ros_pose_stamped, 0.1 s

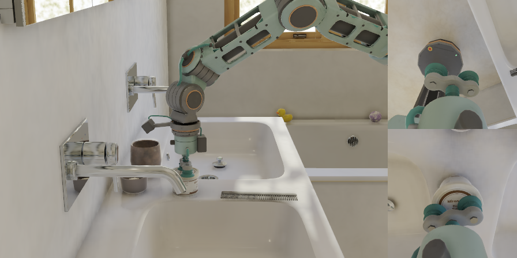R 532 -543 42, 0 0 -100, -55 -83 0, 40. L 454 -30 255, 0 0 -100, 0 -100 0, 40. Camera 1386 416 507, -65 -71 -26, -73 68 -1
right_pose: {position: {x: 0.5322, y: -0.5433, z: 0.0419}, orientation: {x: 0.957, y: -0.289, z: 0.002, w: 0.002}}
right_gripper: {position: 0.0400}
left_pose: {position: {x: 0.4544, y: -0.0303, z: 0.2555}, orientation: {x: 1.000, y: 0.000, z: 0.002, w: 0.002}}
left_gripper: {position: 0.0400}

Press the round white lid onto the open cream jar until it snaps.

right_pose: {position: {x: 0.5315, y: -0.5440, z: 0.0197}, orientation: {x: 0.957, y: -0.289, z: -0.003, w: 0.000}}
left_pose: {position: {x: 0.4576, y: -0.0334, z: 0.2543}, orientation: {x: 1.000, y: 0.000, z: 0.000, w: 0.000}}
